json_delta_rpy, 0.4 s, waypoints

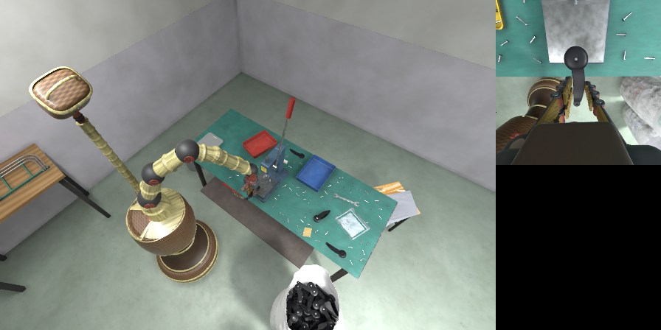R 595 -170 844, -1 0 -100, 37 -93 -1, 27. Base. Camera 230 -825 2293, 26 49 -83, 86 -52 -4

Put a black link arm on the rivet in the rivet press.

{"arm": {"position": {"x": 27.9, "y": 10.2, "z": -30.0}, "rotation": {"roll": -0.1, "pitch": -0.7, "yaw": 0.0}, "grip": 0.01}, "base": {"forward": 0.0, "left": 0.1, "turn_left": 0.0}}
